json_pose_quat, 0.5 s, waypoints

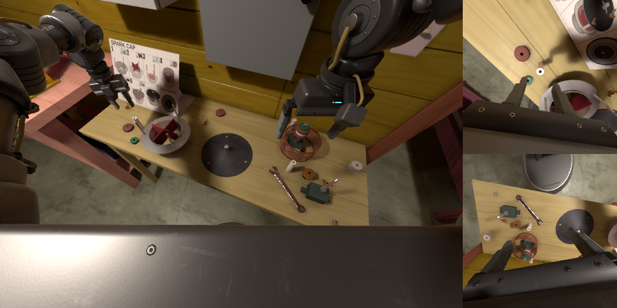R 347 -170 345, 0 0 -100, 0 100 0, 110. L 651 468 162, 0 0 -100, 26 -96 0, 50. Base. Camera 119 0 620, 53 0 -85, 0 -100 0
{"right": {"position": [0.347, -0.170, 0.345], "rotation": [0.000, 0.000, 1.000, 0.001], "gripper": 0.110}, "left": {"position": [0.651, 0.468, 0.162], "rotation": [0.001, -0.991, -0.132, 0.000], "gripper": 0.050}, "base": [0.000, 0.000, 0.000]}

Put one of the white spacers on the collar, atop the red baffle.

{"right": {"position": [0.347, -0.171, 0.345]}, "left": {"position": [0.653, 0.470, 0.069], "rotation": [0.001, -0.991, -0.132, -0.001]}}
